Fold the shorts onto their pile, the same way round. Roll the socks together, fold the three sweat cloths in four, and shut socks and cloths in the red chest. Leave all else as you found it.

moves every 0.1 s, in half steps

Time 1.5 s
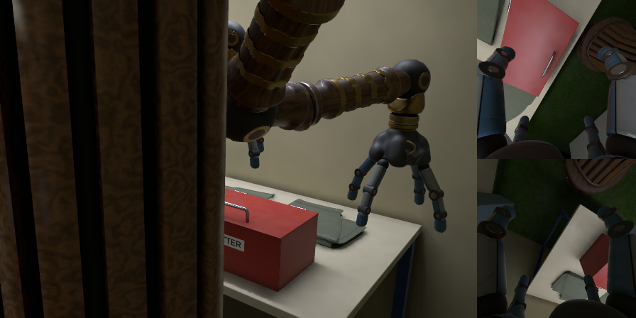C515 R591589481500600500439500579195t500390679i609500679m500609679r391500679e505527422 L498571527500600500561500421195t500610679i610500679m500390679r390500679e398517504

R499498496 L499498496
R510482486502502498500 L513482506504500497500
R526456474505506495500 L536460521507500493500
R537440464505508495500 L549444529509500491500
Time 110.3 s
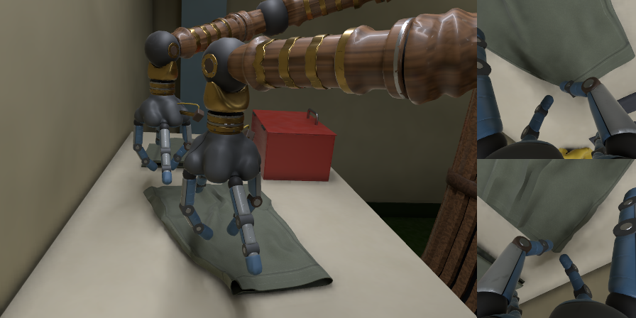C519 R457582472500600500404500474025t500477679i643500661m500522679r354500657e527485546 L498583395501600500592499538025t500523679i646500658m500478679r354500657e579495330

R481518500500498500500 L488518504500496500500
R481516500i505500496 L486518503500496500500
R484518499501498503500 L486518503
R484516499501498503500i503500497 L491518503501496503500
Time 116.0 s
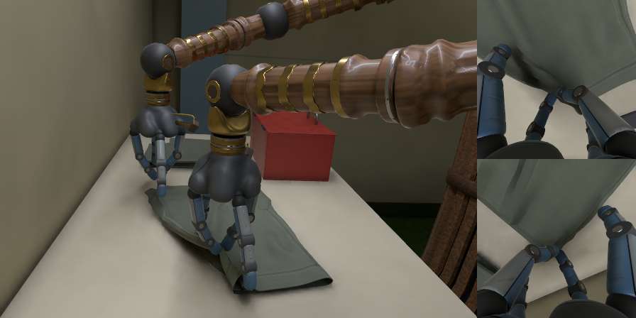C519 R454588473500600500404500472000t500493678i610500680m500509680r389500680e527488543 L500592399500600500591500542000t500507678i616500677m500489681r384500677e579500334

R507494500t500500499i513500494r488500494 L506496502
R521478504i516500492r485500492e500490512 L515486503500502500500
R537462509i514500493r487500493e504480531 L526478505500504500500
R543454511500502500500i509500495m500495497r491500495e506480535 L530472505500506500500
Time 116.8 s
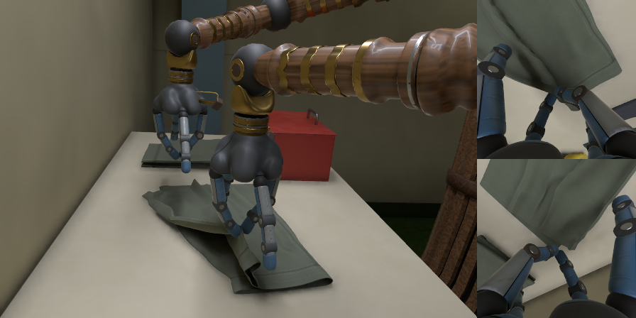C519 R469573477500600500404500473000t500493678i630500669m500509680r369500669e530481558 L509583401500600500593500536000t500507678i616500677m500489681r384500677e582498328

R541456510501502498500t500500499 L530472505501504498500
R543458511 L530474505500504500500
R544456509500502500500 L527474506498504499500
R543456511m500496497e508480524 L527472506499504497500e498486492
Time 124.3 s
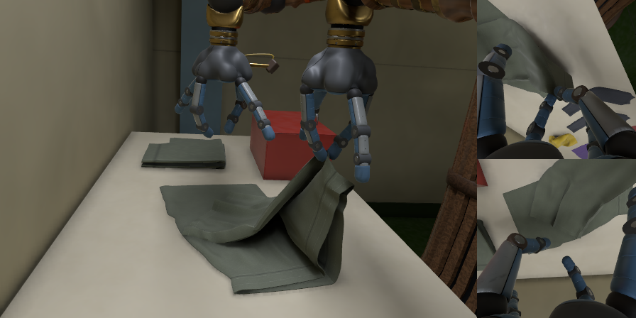C519 R493551453500600500431500427040t500470679i646500657m500530679r354500657e524469552 L546547410500600500598500522000t500507678i615500677m500489681r384500677e588486315

hold
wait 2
R493524481500494500500
R482548465500486500500
R478558457500484500500
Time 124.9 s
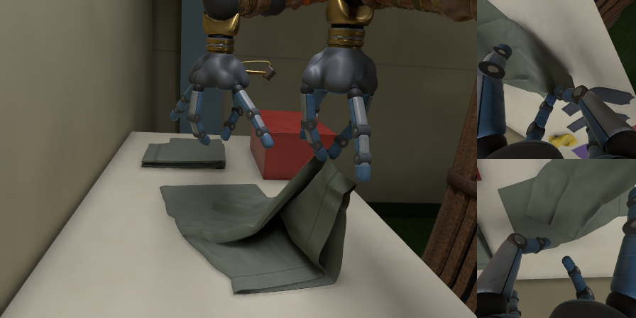C519 R491556449500600500435500424040t500470679i646500657m500530679r354500657e523472547 L546547410500600500598500522000t500507678i615500677m500489681r384500677e588486315

R476558456500484500500e487524442
R478556457501484503500
R479556458501484503500
R479556458499484502500
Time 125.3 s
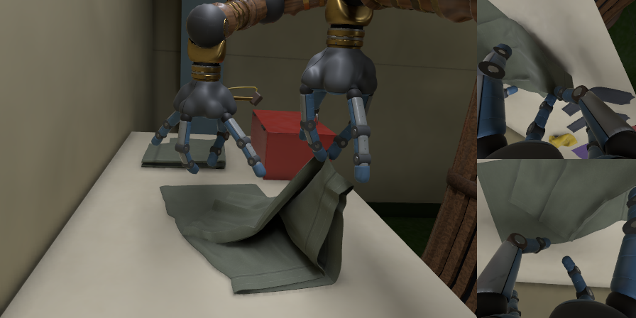C519 R485569440500600501445501416040t500470679i646500657m500530679r354500657e521478535 L545547409500600500598500522000t500507678i615500677m500489681r384500677e588486315

R479556458499484502500
R479558458499484502500e499526440
R480552461498484503500e499522442
R488532478e499514464
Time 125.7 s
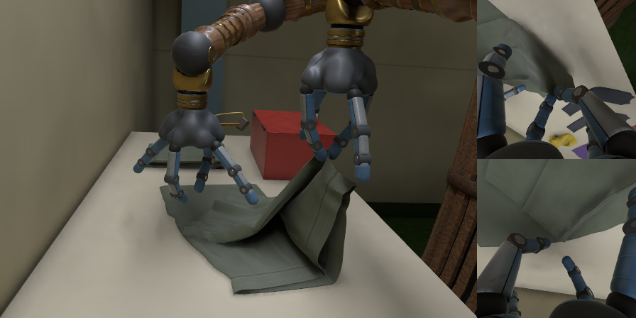C519 R480582430501600501456501410040t500470679i646500657m500530679r354500657e521483522 L545547409500600500598500522000t500507678i615500677m500489681r384500677e588486315

R497508493e500506486
R502496501499500502500
hold
R502498501
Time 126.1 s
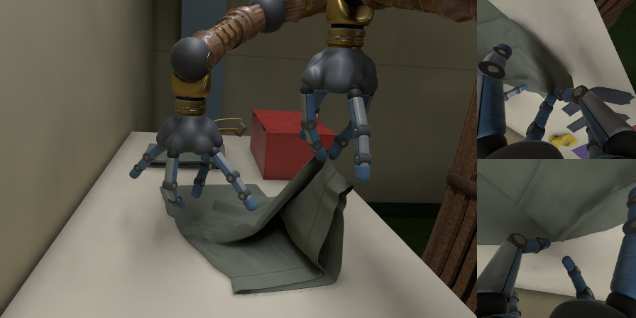C519 R480583430500600500457500410040t500470679i646500657m500530679r354500657e521484522 L546547409500600500598500522000t500507678i615500677m500489681r384500677e588486315

hold
hold
hold
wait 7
R511514505 L493508500
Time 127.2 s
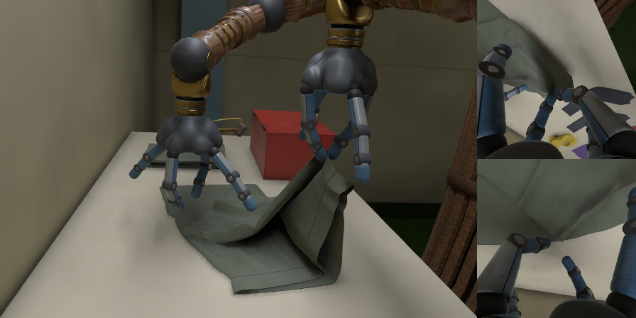C519 R480583429500600500457500410040t500470679i646500657m500530679r354500657e521484521 L546547409500600500598500522000t500507678i615500677m500489681r384500677e588486315

R518530509 L483518496
R521538511 L479522496
R524536511 L479522496
R524536511 L482524495e498502503
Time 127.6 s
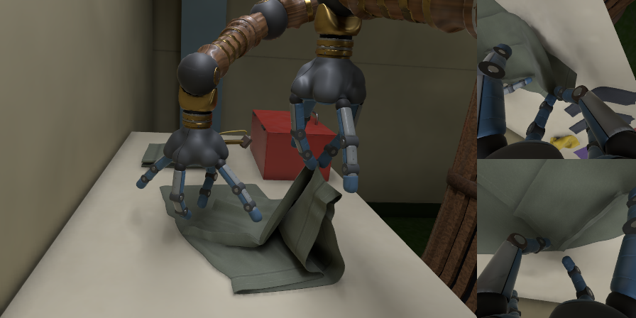C519 R484591431500600500457500410040t500470679i646500657m500530679r354500657e522489523 L541552408500600500598500522000t500507678i615500677m500489681r384500677e588488316

R522534510 L483522496
R513524506 L483518496
R505514503 L487514499
R502510501 L488512497
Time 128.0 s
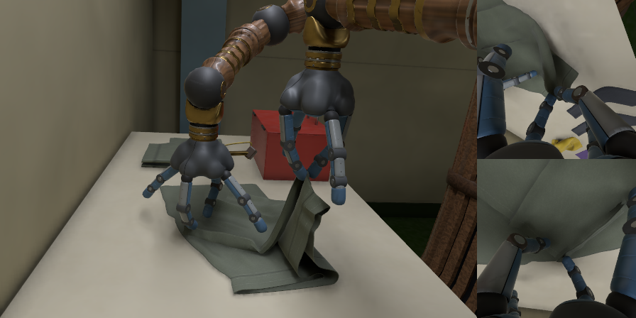C519 R486597433500600500457500410040t500470679i646500657m500530679r354500657e524492524 L537557408501600500598500522000t500507678i615500677m500489681r384500677e588488317

R502510501 L488514497
R502510501 L488514497
R502508501 L489512498
R502504501 L494506498
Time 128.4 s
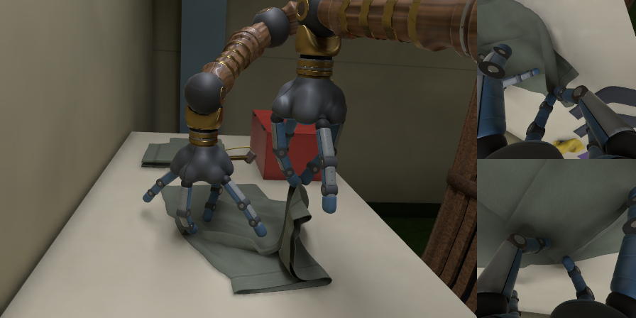C519 R486599433500600500457500410040t500470679i646500657m500530679r354500657e524493523 L534560407500600500598500522000t500507678i615500677m500489681r384500677e588490318

Re497496493
hold
Rm499500500
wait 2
L502498501
L501498503
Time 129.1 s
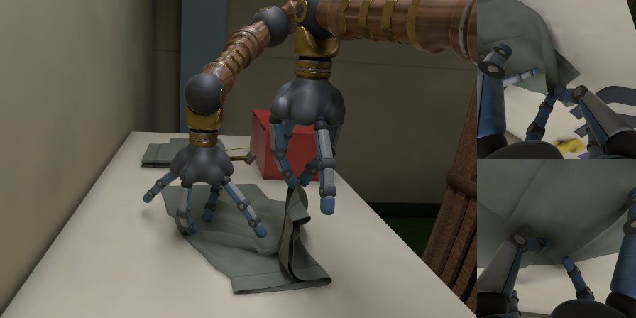C519 R486599433500600500457500410040t500470679i646500657m500530679r354500657e524493523 L533560407500600500598500522000t500507678i615500677m500489681r384500677e588490318

hold
L502498501
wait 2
R496498500 L498502499
R488498500 L496504500
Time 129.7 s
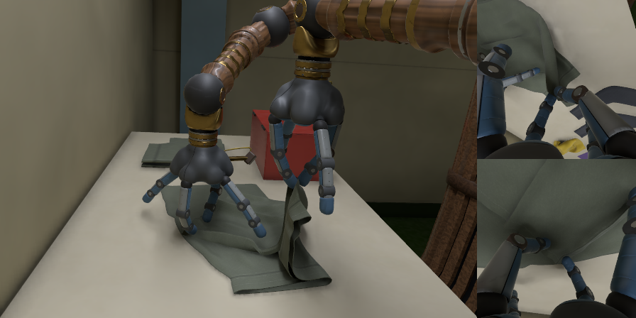C519 R486599433500600500457500410040t500470679i646500657m500530679r354500657e524493523 L533560407500600500598500522000t500507678i615500677m500489681r384500677e587490318

R484500499m501500500 L496506500
R485500497 L496506500
R487498499 L496506500
R487498499m499500500 L496506500
